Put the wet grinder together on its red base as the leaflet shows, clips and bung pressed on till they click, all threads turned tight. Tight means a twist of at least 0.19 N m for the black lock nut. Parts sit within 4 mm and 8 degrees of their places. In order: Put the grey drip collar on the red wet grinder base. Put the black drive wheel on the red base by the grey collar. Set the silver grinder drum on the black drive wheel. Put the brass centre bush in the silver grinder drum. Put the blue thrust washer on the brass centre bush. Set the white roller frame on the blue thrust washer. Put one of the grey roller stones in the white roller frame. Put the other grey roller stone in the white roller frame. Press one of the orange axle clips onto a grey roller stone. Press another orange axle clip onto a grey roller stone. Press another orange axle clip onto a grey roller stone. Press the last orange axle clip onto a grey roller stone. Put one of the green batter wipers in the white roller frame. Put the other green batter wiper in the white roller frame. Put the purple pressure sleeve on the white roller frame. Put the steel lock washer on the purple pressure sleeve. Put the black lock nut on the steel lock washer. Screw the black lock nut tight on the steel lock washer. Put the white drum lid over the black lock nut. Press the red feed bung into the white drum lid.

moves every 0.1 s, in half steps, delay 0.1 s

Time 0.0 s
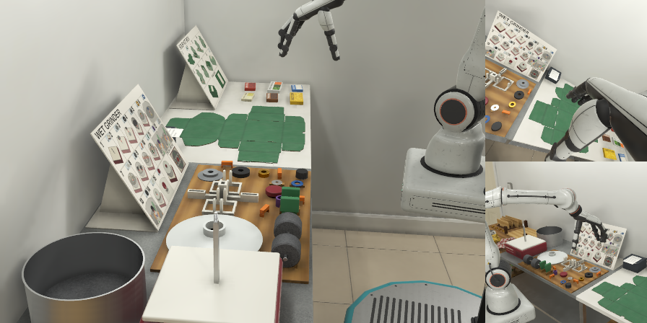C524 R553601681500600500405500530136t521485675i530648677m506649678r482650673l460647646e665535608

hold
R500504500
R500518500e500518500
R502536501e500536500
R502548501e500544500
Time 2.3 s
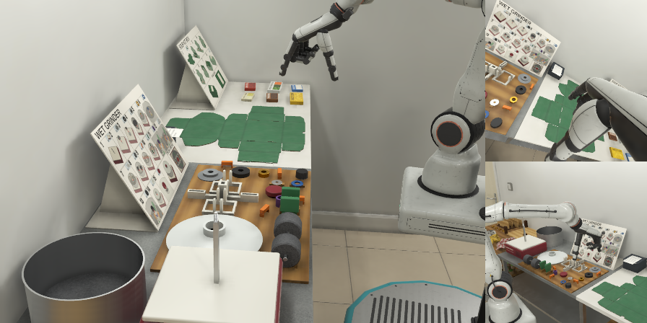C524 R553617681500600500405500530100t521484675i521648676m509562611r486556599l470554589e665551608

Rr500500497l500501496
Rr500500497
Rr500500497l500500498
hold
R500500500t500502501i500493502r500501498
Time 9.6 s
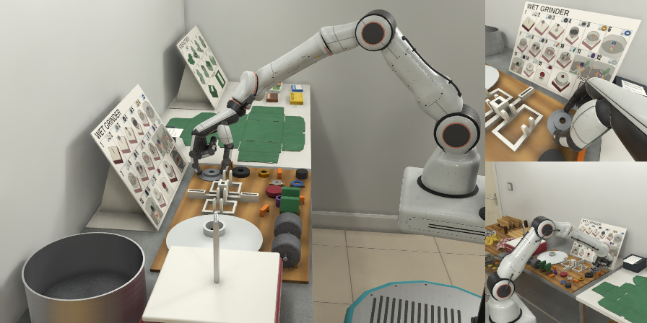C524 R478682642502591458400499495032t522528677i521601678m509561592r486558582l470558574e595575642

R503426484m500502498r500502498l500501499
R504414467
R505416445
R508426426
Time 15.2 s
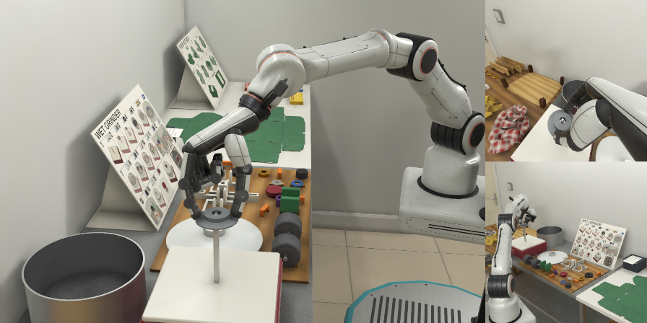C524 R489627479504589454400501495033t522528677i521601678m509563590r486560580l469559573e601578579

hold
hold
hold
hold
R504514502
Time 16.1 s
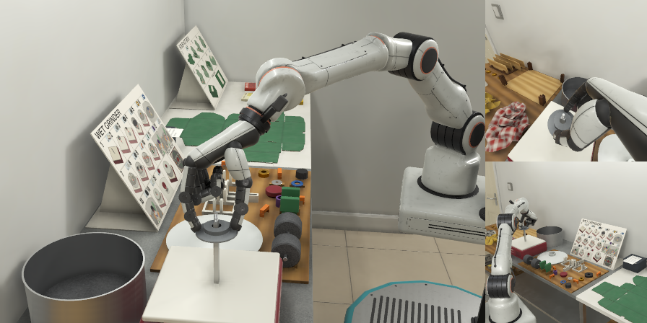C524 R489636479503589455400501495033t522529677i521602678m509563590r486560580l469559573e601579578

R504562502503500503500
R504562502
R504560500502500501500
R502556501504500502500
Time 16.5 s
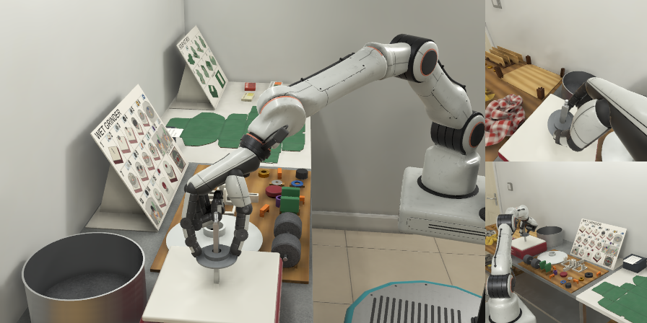C524 R489650479502590456400500494033t522529677i521602678m509563590r486560580l469559573e601580577

R502550501
R502534501
R503520503
hold
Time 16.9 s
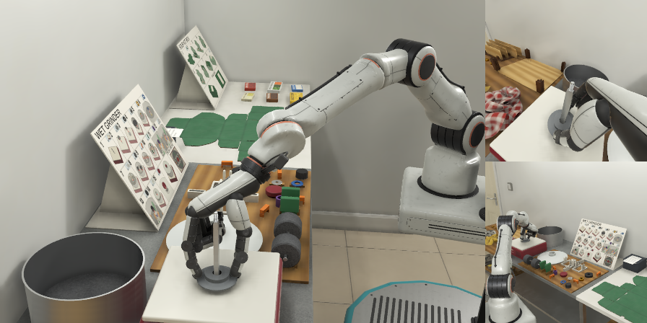C524 R489660479502591458400499494033t522529677i521602678m509563590r486560580l469559573e600582576

R501500503
hold
hold
Rt500518496i502483496m500500501r499501500
Rt500509498i501493498m500499506r500498503l501498505
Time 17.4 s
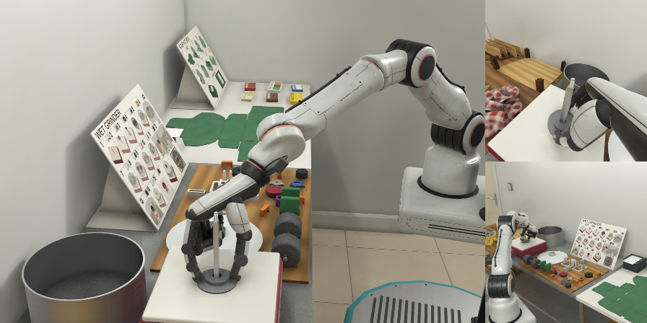C524 R489661479502591458400499494033t522529677i521602678m509563590r486560580l469559573e600582576

Rt499498499i500504499m500499508r500498509l501497510
Rt499494500i500508500m500497512r500498507l501498506
Rt499493500i500509500m500499510r500499504l500499503
Rt499493500i500505500r500500503l500500502
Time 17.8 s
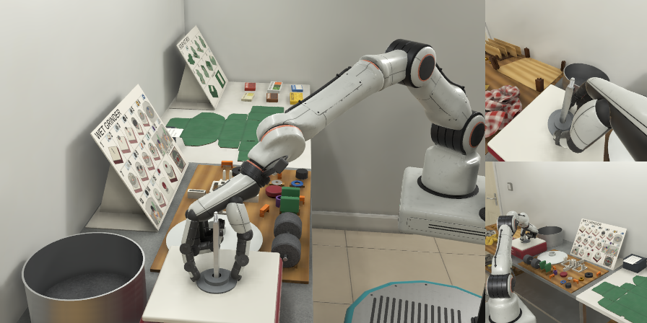C524 R489661479502591458400499494039t521525677i521609678m509560603r486558588l469556580e599582576

Ri500501500r500500503
Rm500501501r500500503l501500502
Rr500500503l501500502
Rr500500503
Rl500499501
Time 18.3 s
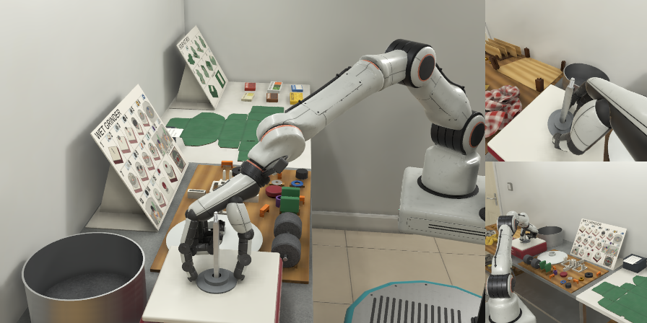C524 R489661479502591458400499494044t521521676i521610678m509562606r486557593l470556584e599582576

Rt500500501
hold
R502490501
R502478501t500501500
R502458501
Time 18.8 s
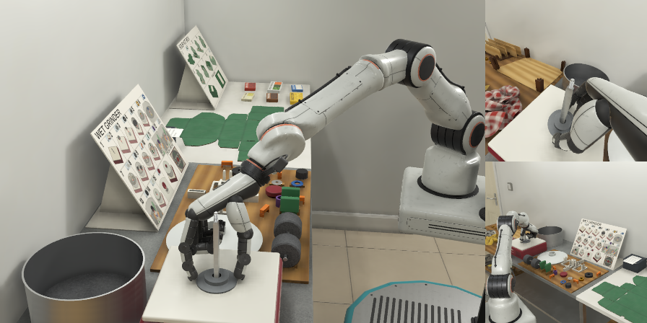C524 R489659479502591458400499494044t521521677i521610678m509562606r486557594l469555584e600581576

R504438502
R504420502
R502410501
R502410501
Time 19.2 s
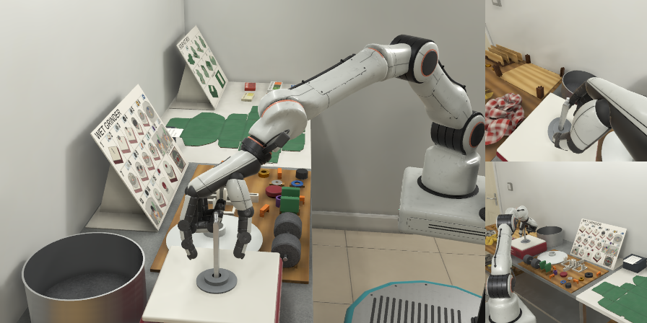C524 R489644479501590457400499495043t521522677i521610678m509562606r486557594l469555584e601579578

R502418501
R502434501
R502456501
R504474502
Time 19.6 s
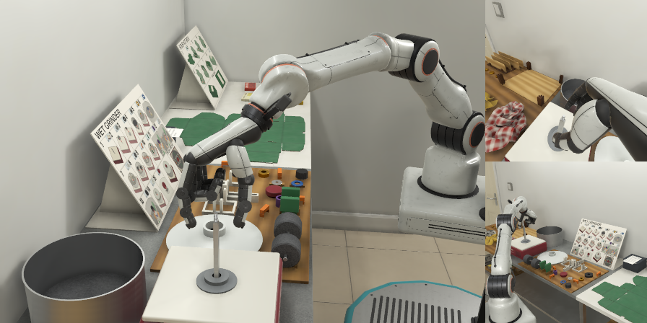C524 R489630479502591458400499495043t521522677i521610678m509562606r486557594l469555584e601579577

R504488502500500500500
hold
hold
R501498503
B499505500
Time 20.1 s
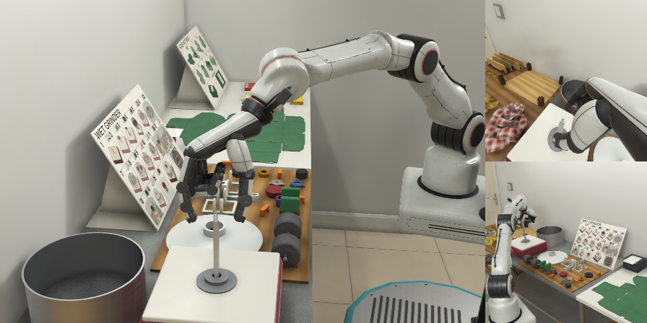C524 R489628479502591458400499495043t521522677i521610678m509562606r486557594l469555584e601579577

B498514500
B496524500
B494533500
B492541499
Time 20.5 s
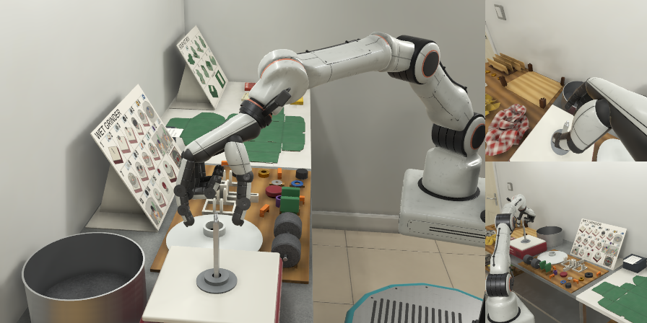C524 R488629471502591458400499495043t521522677i521610678m509562606r486557594l469555584e600579568

B491550499
B490555500
B489560500
B489563500
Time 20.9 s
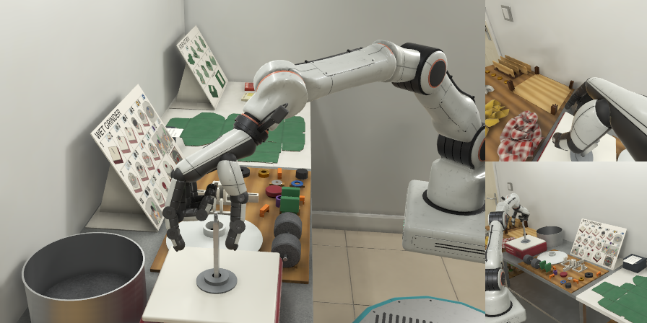C524 R485629449502591458400499495043t521522677i521610678m509562606r486557594l469555584e597579544

B489566499
B488567499
B488567500
B489563500
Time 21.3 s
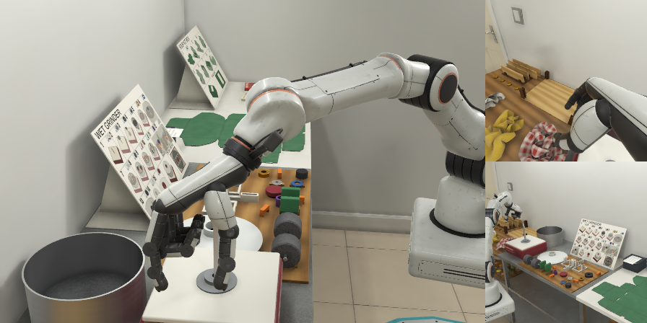C524 R481629420502591458400499495043t521522677i521610678m509562606r486557594l469555584e593579515

B490559499
B490553499
B491547500
B493540500
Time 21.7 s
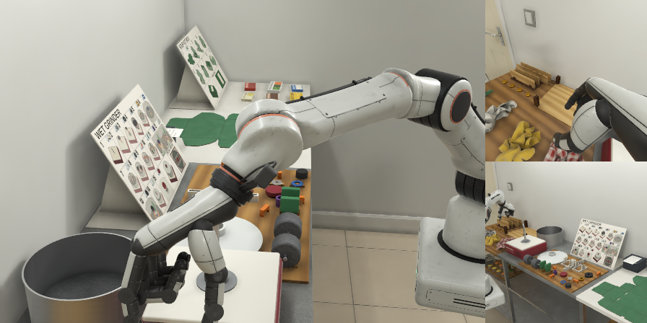C524 R477628395501591458400499495043t521522677i521610678m509562606r486557594l469555584e590579491

B495531500
B496522500
B497513500
hold
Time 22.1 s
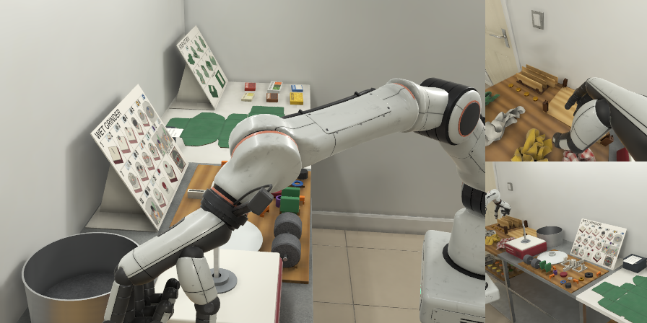C524 R476629383502591458400499495043t521522677i521610678m509562606r486557594l469555584e589579481

hold
hold
hold
hold
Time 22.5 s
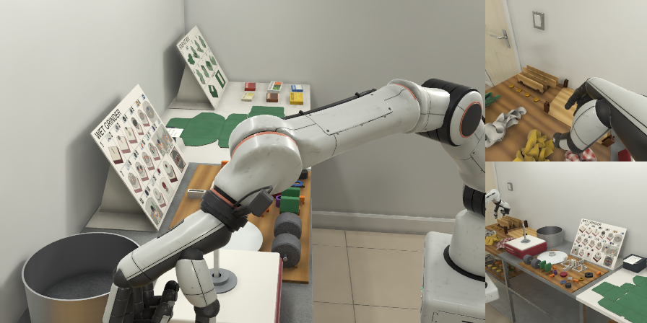C524 R476628383501591458400499495043t521522677i521610678m509562606r486557594l469555584e589579481

hold
hold
R503478503t500499500i500502500
R503454508
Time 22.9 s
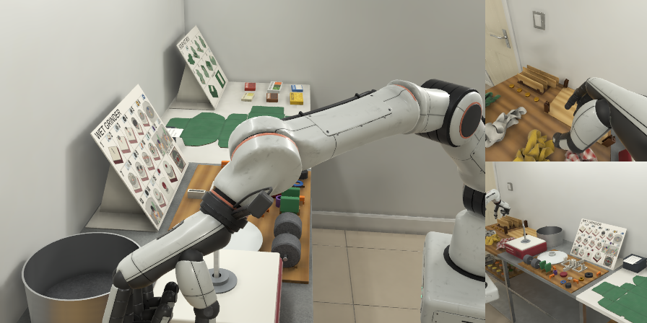C524 R476627382502591458400499495043t521522677i521611678m509562606r486557594l469555584e589579481

R505426527500504500500
R507414547500510500500
R511420576500514500500
R514444599502518501500
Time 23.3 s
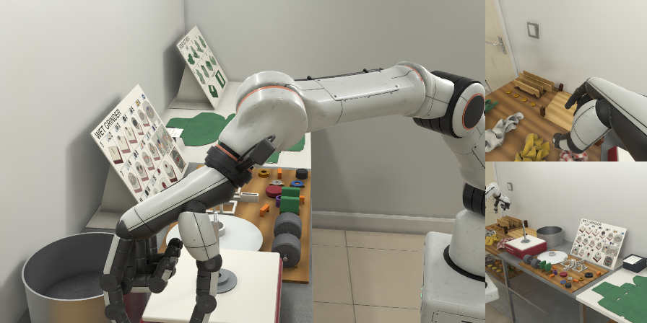C524 R477611392498590457400499502044t521521677i521612678m509562606r486557594l469555584e593573486

R513470614502520501500
R514490617501522498500
R515506619501522498500
R514512621503522499500
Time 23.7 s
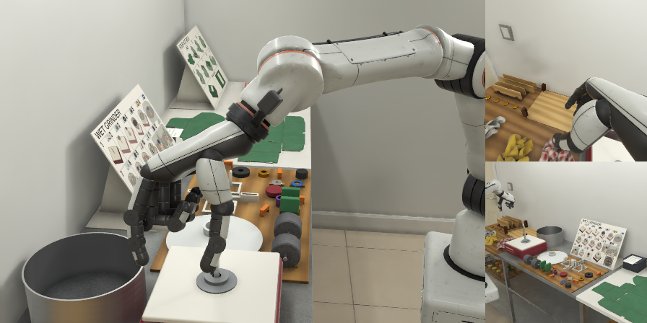C524 R479607417491590457402499518044t521521677i521612678m509562606r486557594l469555584e606560499

R514518621503522499500
R513522619503522497500
R515524619503524497500
R513522619503524499500
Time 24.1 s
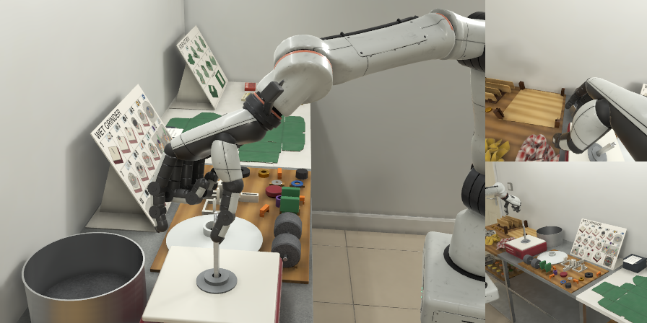C524 R482612443484590460406499535044t521521677i521612678m509562606r486557594l469555584e617554510

R513522619503522499500
R514522621503522499500
R515522619503524499500
R513522619503524497500
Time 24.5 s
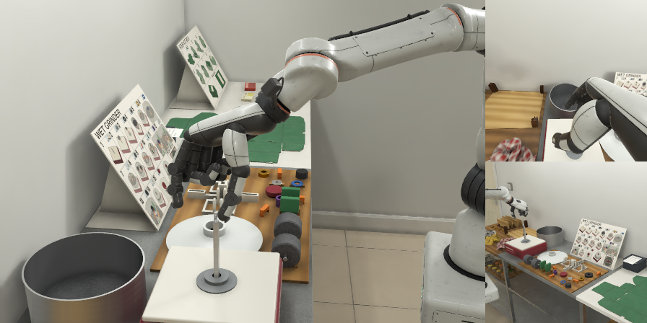C524 R485616469478590462413499550044t521521677i521612678m509562606r486557594l469555584e627551517

R513522619503524497500
R513522619503522499500
R513522619503522499500
R512522618503524499500
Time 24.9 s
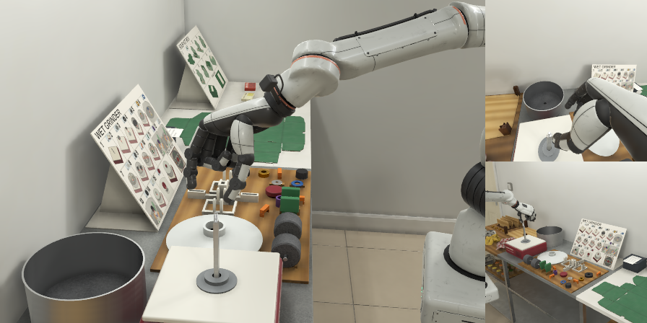C524 R487621495472590467423500564044t521521677i521612678m509562606r486557594l469555584e634550521

R512520618503524499500
R513522619503524499500
R513522619503524499500
R512522618503524499500
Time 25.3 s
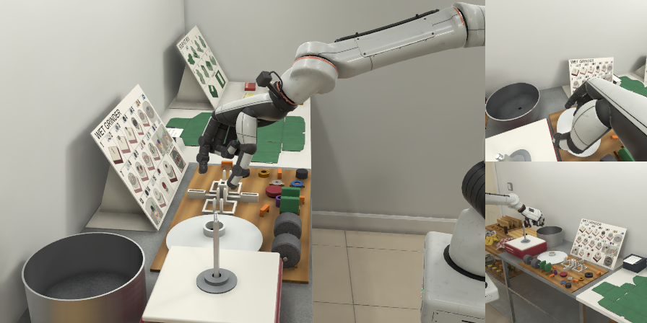C524 R490626520467590472435500576045t521521677i521612678m509562606r486557594l469555584e638550522

R512522618503524499500
R513522616503524499500
R513522619503524499500
R513522619503524499500
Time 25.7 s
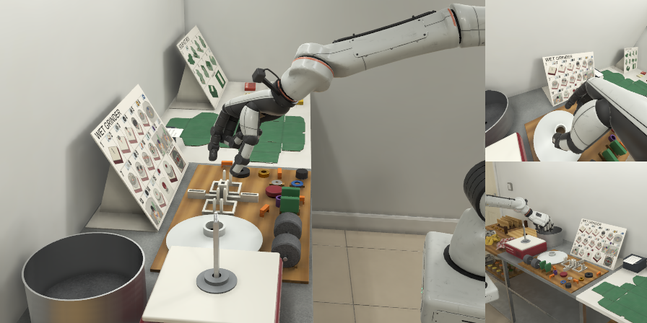C524 R493630546464591478449500586045t521521677i521612678m509562606r486557594l469555584e637550522

R512522618504524502500
R511522615504524502500
R512522618503524499500
R511522620503524499500
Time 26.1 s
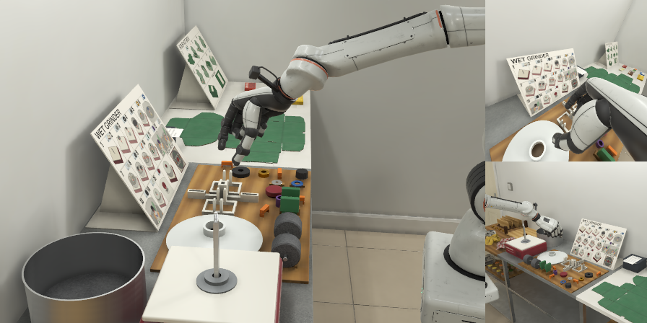C524 R495635572460591485464500593045t521521677i521612678m509562606r486557594l469555584e633550524

R512520618503524499500
R513520616503524499500
R512522618502526501500
R512524618504526502500
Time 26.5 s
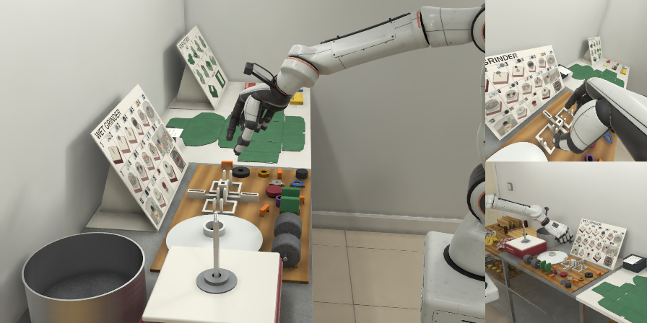C524 R498640598459591491480500598045t521521677i521612678m509562606r486557594l469555584e625551529

R510526617504524500500
R511530615503524499500
R511542611502524501500
R510552606504522502500
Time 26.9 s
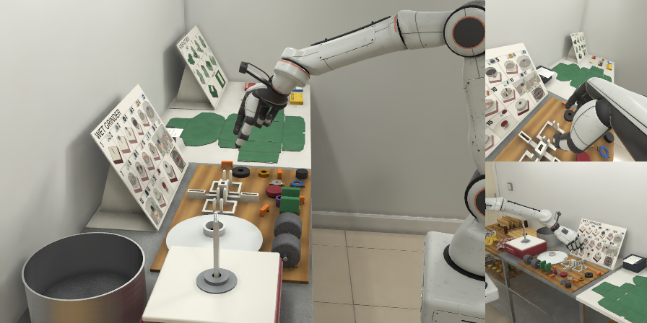C524 R500647623458591499497500600045t521521677i521612678m509562606r486557594l469555584e615555538

R510566597504520502500
R509580586503518499500
R507592565503514499500
R504594544504510502500
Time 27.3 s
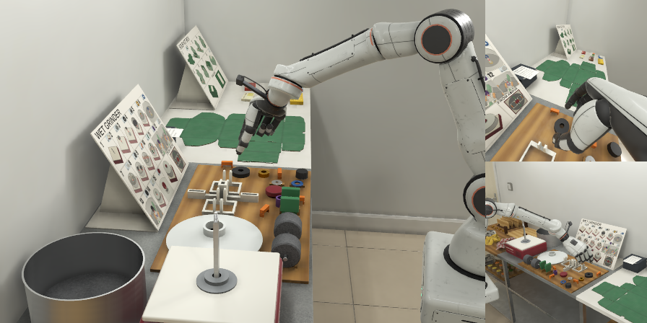C524 R502663641459591504509500600045t521521677i521612678m509562606r486557594l469555584e605562549

R503576521
R502550505502504501500
R500524500
hold
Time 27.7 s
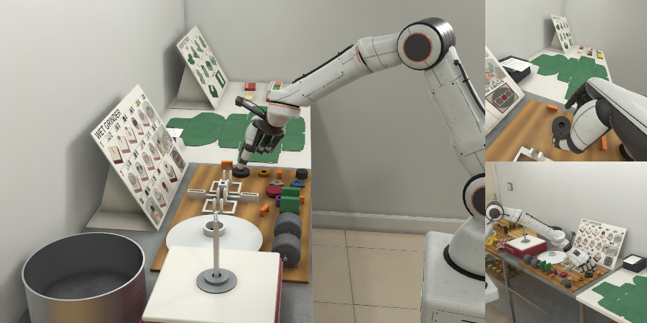C524 R503676645458591506512499599045t521521677i521612678m509562606r486557594l469555584e600566553

hold
hold
hold
hold
R502498496
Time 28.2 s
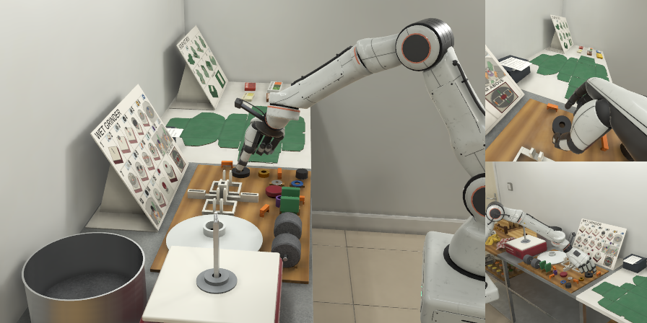C524 R503676645458591506512499599045t521521677i521612678m509562606r486557594l469555584e600566553

hold
R501498498
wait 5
R501508498
R503518497
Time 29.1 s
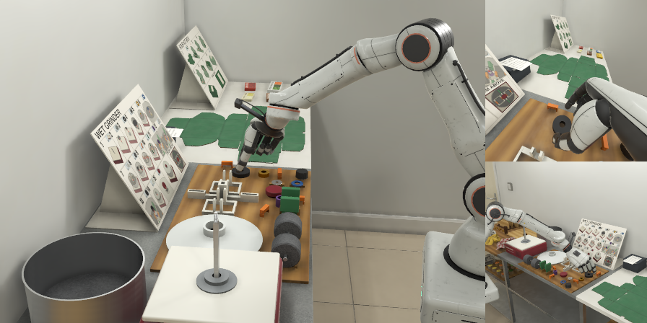C524 R502676644458591506512499599045t521521677i521612678m509562606r486557594l469555584e600566553

R503528497
R503526499
R503522499
R503514499
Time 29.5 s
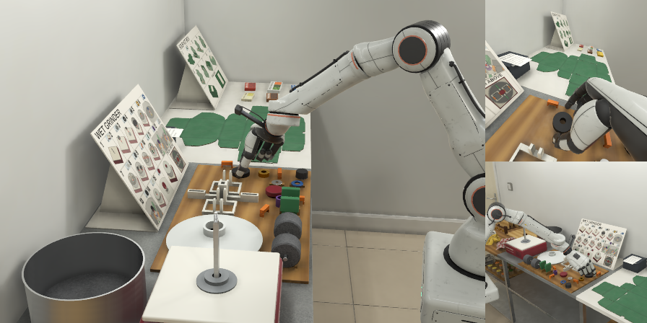C524 R503682644459591506512499599045t521521677i521612678m509562606r486557594l469555584e598568554

hold
hold
hold
Rt500506500i500495500
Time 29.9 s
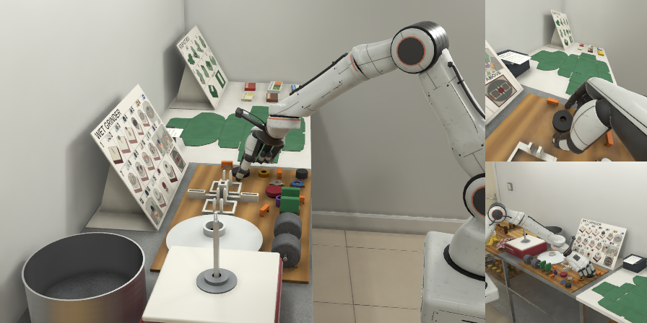C524 R503683644458591506512500599045t522521677i521612678m509562606r486557594l469555584e598568555

hold
Ri500495500
Rt499506500i500495500
Ri500495500
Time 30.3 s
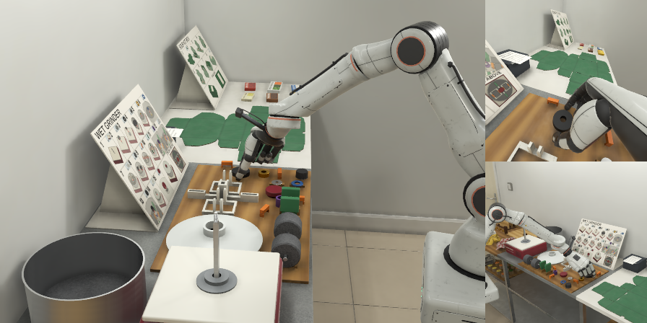C524 R503683644458591505512500599039t522524677i522607678m509562606r486557594l469555584e598568555

Rt499506499i500495500
Rt499507499i500495500
Ri500495500
Rt499504499i500497499
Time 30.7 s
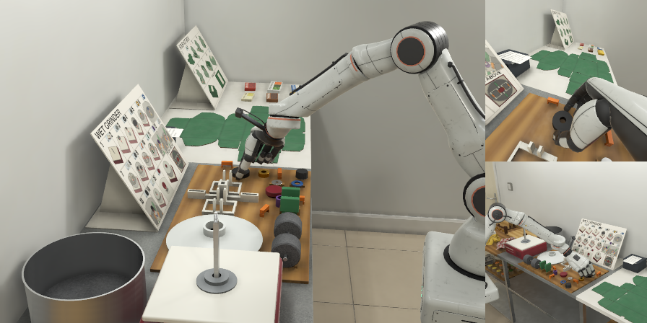C524 R503683644458591505512500599034t523527677i522601678m509562606r486557594l469555584e598568555

Rt499511498i501491498m500500497r500500497l501501498
Rt500518497i502484497m500499495r500500496l501501496
Rt500520496i502483496r500500496
Rt500521496i502483496m500500495r500500496l501501496
Rm500500495r500500496l501501497
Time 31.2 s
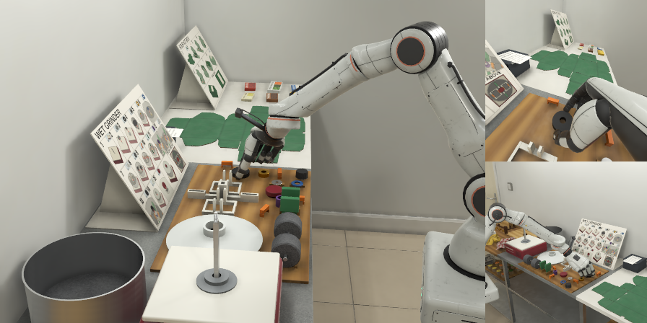C524 R503683644458591506512500599031t523528676i522599678m509561601r486557590l470556581e598568555

Rm500500496r500501496l501501497
Rm500500496r500501496l500501497
Rm500500496r500501496l500501497
R503492499m500500496r499501496l500501497
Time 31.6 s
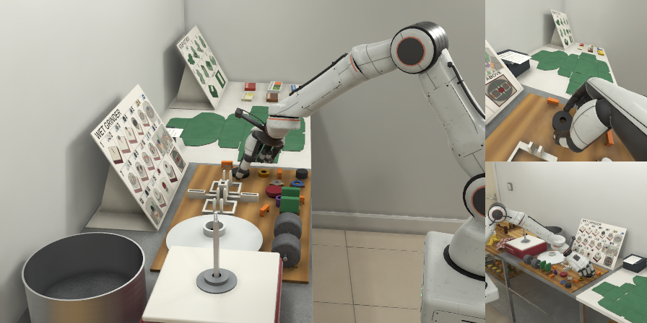C524 R503683644458591506512500599031t523528676i522599678m509562595r486558584l470558576e598568555

R503476499m500501496r499501496l500501497
R500450491502498501500
R499422478500494500500m500502498r500502498
R499414455501490498500
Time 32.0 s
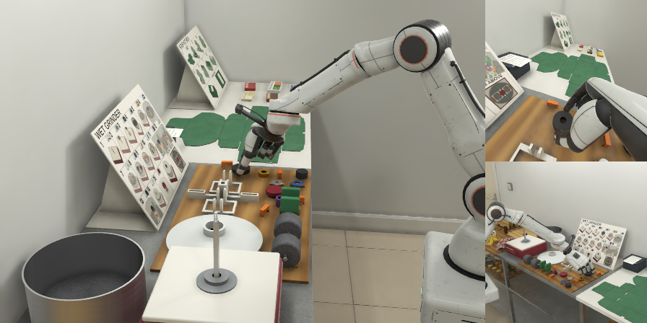C524 R503676643458591506511499599031t521529676i522600678m509563590r486559580l469559573e602564551

R497418435501488498500
R497428417498486499500
R495438405498482499500t503520497r499501499
R494450403498480499500
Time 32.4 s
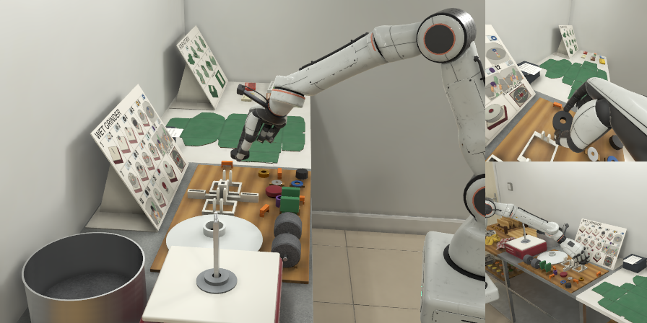C524 R502659627458591502502498600032t521529676i522600678m509564589r486560580l469559573e612556540

R494458398498480499500
R495464396497480501500
R494466394497480501500
R496468395498480499500
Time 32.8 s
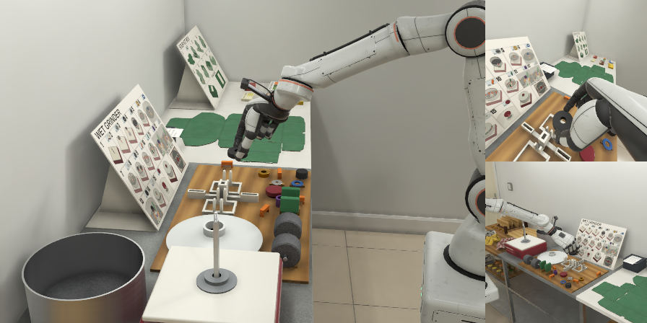C524 R500650605458591497488498599032t522529677i522600678m509564589r485561579l469559572e621552531

R494470394496478498500
R494470394496478498500
R494470394497478501500
R494470394497478501500
